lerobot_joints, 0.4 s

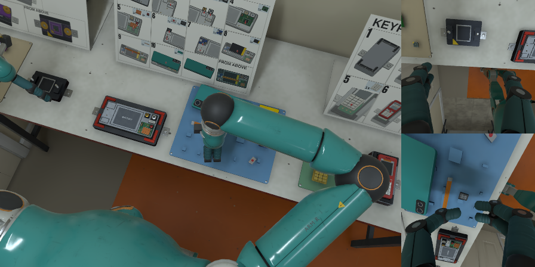R joints 112 65 -71 125 99 -85 -114, 410 -108 913, 3 7 -100, -94 -33 -5, 22, tips 0 -20 129, 12 19 131, -12 19 131. L joints 56 119 -20 118 -62 87 -58, 380 392 990, 1 -1 -100, 0 -100 1, 126, tips 0 75 145, 12 -74 147, -12 -74 147. Torso joints 392. Base. Camera 134 -175 1794, 31 10 -94, 29 -96 -1
{"right_j1.pos": 111.8, "right_j2.pos": 65.2, "right_j3.pos": -71.0, "right_j4.pos": 124.6, "right_j5.pos": 98.6, "right_j6.pos": -85.5, "right_j7.pos": -114.2, "right_grip.pos": 17, "right_thumb_x.pos": 0.0, "right_thumb_y.pos": -20.3, "right_thumb_z.pos": 129.3, "right_index_x.pos": 11.5, "right_index_y.pos": 18.6, "right_index_z.pos": 130.8, "right_middle_x.pos": -11.5, "right_middle_y.pos": 18.8, "right_middle_z.pos": 130.7, "left_j1.pos": 56.3, "left_j2.pos": 118.5, "left_j3.pos": -20.3, "left_j4.pos": 118.1, "left_j5.pos": -62.1, "left_j6.pos": 87.1, "left_j7.pos": -58.4, "left_grip.pos": 100, "left_thumb_x.pos": 0.0, "left_thumb_y.pos": 75.1, "left_thumb_z.pos": 145.4, "left_index_x.pos": 11.5, "left_index_y.pos": -74.0, "left_index_z.pos": 146.6, "left_middle_x.pos": -11.5, "left_middle_y.pos": -74.0, "left_middle_z.pos": 146.6, "t1.pos": 392.3, "forward.pos": 0.0, "left.pos": 0.0, "turn_left.pos": 0.0}

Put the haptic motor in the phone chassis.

{"right_j1.pos": 106.3, "right_j2.pos": 81.7, "right_j3.pos": -71.6, "right_j4.pos": 129.8, "right_j5.pos": 98.5, "right_j6.pos": -79.5, "right_j7.pos": -94.8, "right_grip.pos": 17, "right_thumb_x.pos": 0.0, "right_thumb_y.pos": -20.1, "right_thumb_z.pos": 129.2, "right_index_x.pos": 11.5, "right_index_y.pos": 18.7, "right_index_z.pos": 130.8, "right_middle_x.pos": -11.5, "right_middle_y.pos": 18.9, "right_middle_z.pos": 130.6, "left_j1.pos": 56.1, "left_j2.pos": 118.2, "left_j3.pos": -20.2, "left_j4.pos": 118.1, "left_j5.pos": -62.4, "left_j6.pos": 87.2, "left_j7.pos": -58.2, "left_grip.pos": 100, "left_thumb_x.pos": 0.0, "left_thumb_y.pos": 75.1, "left_thumb_z.pos": 145.4, "left_index_x.pos": 11.5, "left_index_y.pos": -74.0, "left_index_z.pos": 146.6, "left_middle_x.pos": -11.5, "left_middle_y.pos": -74.0, "left_middle_z.pos": 146.5, "t1.pos": 393.2, "forward.pos": 0.0, "left.pos": -0.1, "turn_left.pos": 0.0}
